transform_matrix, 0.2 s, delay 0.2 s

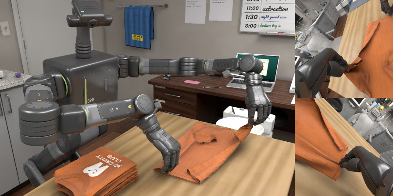R 503 -99 30, -3 0 -100, 99 10 -3, 0, tips 15 45 125, 23 50 126, 3 49 127, -13 48 122, -28 49 109. L 677 224 107, 0 0 -100, -58 82 0, 0, tips 13 -41 123, 22 -48 125, 2 -48 125, -12 -47 122, -28 -49 109. Base. Camera 882 -752 543, -54 77 -34, 82 57 -2
right matrix: -0.098 0.995 -0.030 0.503 0.995 0.098 -0.003 -0.099 0.000 -0.030 -1.000 0.030; gripper: 0.000; thumb: 0.015 0.045 0.125; index: 0.023 0.050 0.126; middle: 0.003 0.049 0.127; ring: -0.013 0.048 0.122; little: -0.028 0.049 0.109
left matrix: -0.815 -0.579 -0.001 0.677 -0.579 0.815 -0.002 0.224 0.002 -0.001 -1.000 0.107; gripper: 0.000; thumb: 0.013 -0.041 0.123; index: 0.022 -0.048 0.125; middle: 0.002 -0.048 0.125; ring: -0.012 -0.047 0.122; little: -0.028 -0.049 0.109
base: 0.000 0.000 0.000

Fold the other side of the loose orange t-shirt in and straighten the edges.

right matrix: -0.075 0.997 -0.031 0.508 0.997 0.075 -0.003 -0.101 0.000 -0.031 -1.000 0.023; thumb: 0.020 0.083 0.104; index: 0.018 0.028 0.115; middle: 0.005 0.036 0.120
left matrix: -0.815 -0.579 -0.002 0.677 -0.579 0.815 -0.003 0.224 0.003 -0.001 -1.000 0.107; thumb: 0.020 -0.074 0.105; index: 0.018 -0.028 0.114; middle: 0.005 -0.037 0.119
